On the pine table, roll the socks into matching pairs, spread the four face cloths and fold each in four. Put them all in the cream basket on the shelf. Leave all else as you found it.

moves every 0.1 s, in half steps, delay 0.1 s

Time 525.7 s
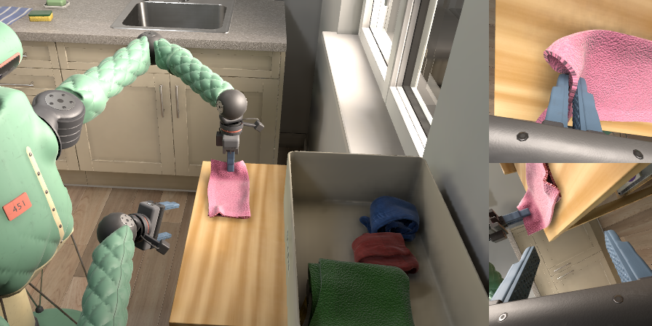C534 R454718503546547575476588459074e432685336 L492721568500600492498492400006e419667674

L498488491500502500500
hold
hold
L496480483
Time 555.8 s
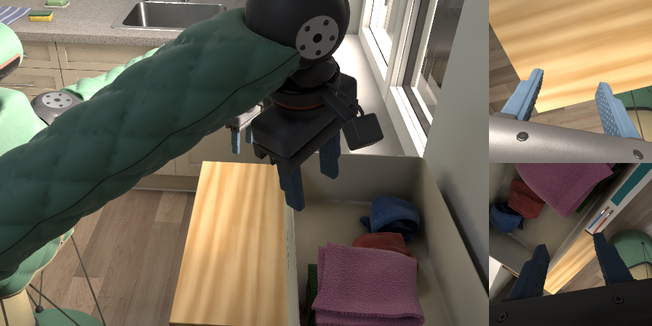C534 R515586367517597516429524434050e399597335 L500696560500600500445500416059e438670665

R451504575494514507500
R452508577494514507500
R454512577496514507500
R456520578497514505500
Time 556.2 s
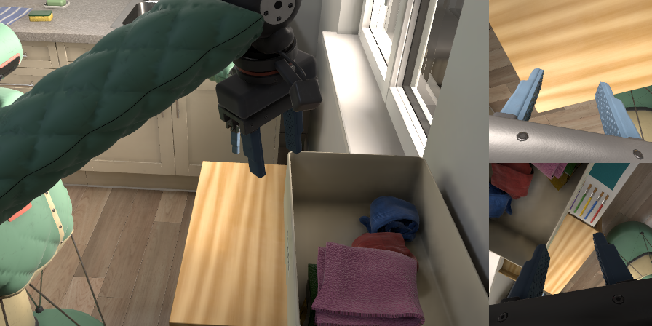C534 R507587381515598511422518440050e395593335 L501696559500600500445500416059e438670665

R454524579497514505500
R457526574499514506500
R460528571498514508500e505488514
R468524554496514507500
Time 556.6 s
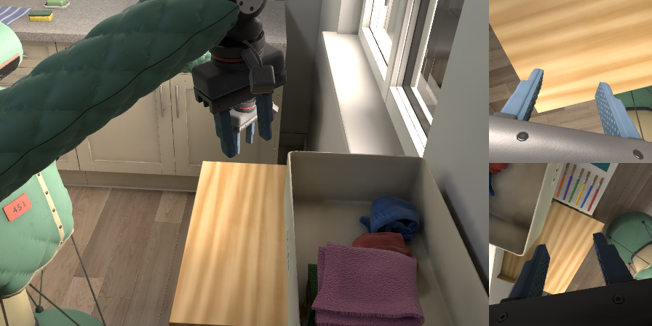C534 R498592398511599507416513448050e393591336 L501696559500600500445500416059e438670665

R473516543497512505500
R484506523499508504500
R492502506
hold
